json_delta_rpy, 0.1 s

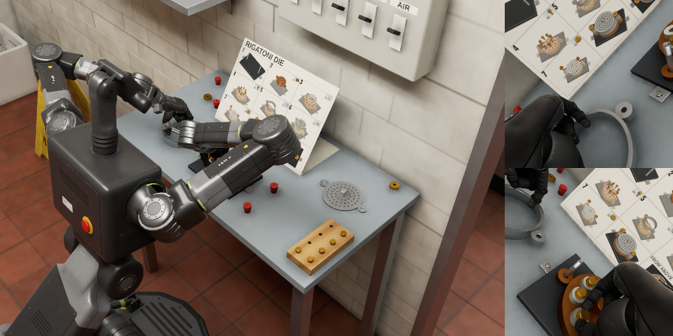R 395 17 55, 3 1 -100, 96 29 3, 6, tips 15 31 124, 16 58 126, 6 46 63, -10 43 56, -22 42 51. L 432 234 46, 3 -1 -100, -97 25 -3, 40, tips 15 -9 125, 16 -84 126, 7 -44 74, -10 -40 66, -21 -39 59. Base. Camera -430 -1054 1245, 51 54 -67, 73 -68 0

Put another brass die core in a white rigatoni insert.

{"right": {"position": {"x": 0.2, "y": 0.2, "z": 1.8}, "grip": 0.08, "thumb": {"thumb_x": -0.2, "thumb_y": -1.0, "thumb_z": 0.1}, "index": {"index_x": -0.1, "index_y": 1.4, "index_z": 0.2}}, "left": {"grip": 0.42}}
